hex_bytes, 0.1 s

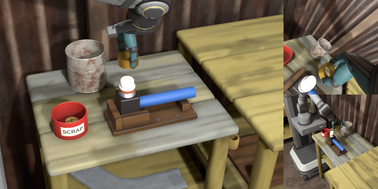R -24 516 850, 1 100 0, -33 0 94, 37, tips 12 14 105, 20 64 106, 4 62 105. Base. Camera 666, 1 59 81, 100 -1 0

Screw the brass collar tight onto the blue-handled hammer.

8277C283A7FC7FA7A2B94800800800800800800800800800800800800
